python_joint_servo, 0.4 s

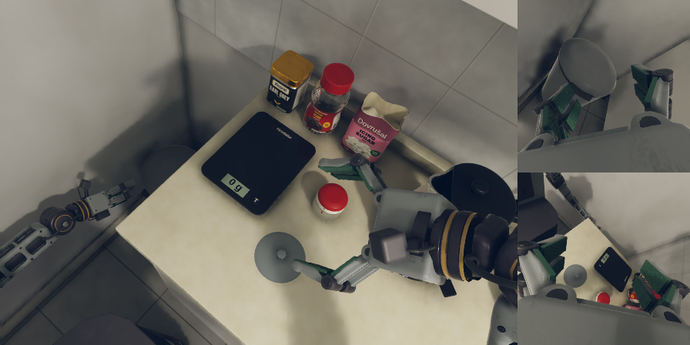R joints 111 39 -62 75 -44 96 -61, 520 -106 1195, -9 76 -65, 87 38 32, 112. L joints -28 30 14 105 -115 20 26, 522 453 483, 90 -12 -43, 31 -51 80, 93. Torso joints 76. Camera 321 -118 1607, 42 22 -88, 61 -78 10
right.servo_j([1.938, 0.682, -1.082, 1.312, -0.768, 1.683, -1.063])
right.gripper.move(0.112)
left.servo_j([-0.493, 0.517, 0.238, 1.834, -1.999, 0.352, 0.457])
left.gripper.move(0.093)
torso.move(0.076)

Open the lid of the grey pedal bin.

left.servo_j([-0.488, 0.473, 0.254, 1.834, -2.062, 0.367, 0.500])
